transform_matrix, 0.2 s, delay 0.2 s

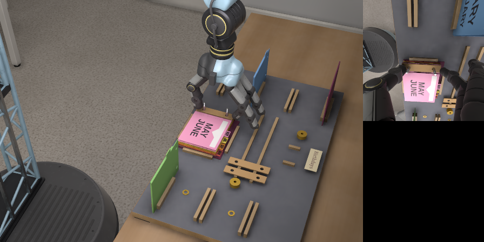R 647 91 64, -2 -1 -100, 99 -11 -1, 84, tips 0 -55 176, 30 111 167, 0 52 178, -30 112 167. Camera 867 -978 1002, -21 71 -67, 96 28 -1
matrix: 0.114 0.993 -0.016 0.647 0.993 -0.115 -0.014 0.091 -0.015 -0.014 -1.000 0.064; gripper: 0.084; thumb: 0.000 -0.055 0.176; index: 0.030 0.111 0.167; middle: 0.000 0.052 0.178; ring: -0.030 0.112 0.167

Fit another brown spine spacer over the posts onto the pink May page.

matrix: 0.114 0.993 -0.016 0.646 0.993 -0.114 -0.014 0.091 -0.015 -0.014 -1.000 0.083; gripper: 0.090; thumb: 0.000 -0.059 0.176; index: 0.030 0.124 0.158; middle: 0.000 0.053 0.178; ring: -0.030 0.124 0.158
